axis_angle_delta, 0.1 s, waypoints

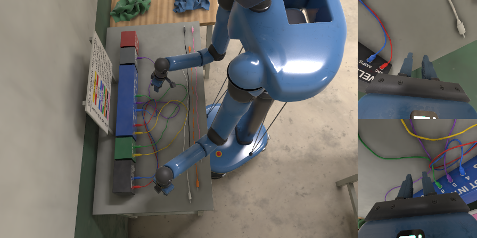R 452 -82 936, 21 1 -98, 48 87 11, 27. L 431 487 935, 12 11 -99, -66 75 0, 27. Base. Camera 276 700 2343, 4 -38 -92, -100 4 -6

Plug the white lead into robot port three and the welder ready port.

right position: -4.2 -8.7 -0.2; rotation: -0.17 0.08 -0.98 16.2
left position: -4.0 0.8 -0.1; rotation: 0.02 -0.01 1.00 17.6
base: 0.0 0.0 0.0
